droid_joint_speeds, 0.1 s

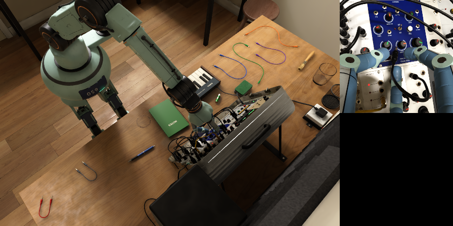R joints -15 38 88 21 22 -67, 631 216 191, 39 27 -88, 35 84 42, 26, tips 0 -20 147, 18 10 146, -18 10 146. Torso joints 292. Base. Camera 880 -187 1099, -39 31 -87, 66 75 -3

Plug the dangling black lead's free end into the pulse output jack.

[0.03, 0.11, -0.15, 0.06, 0.14, -0.04, 0.86, 0.000, -0.041, 0.030, 0.062, 0.045, 0.030, -0.049, 0.034, 0.029, 0.000, 0.000, 0.000, 0.00]
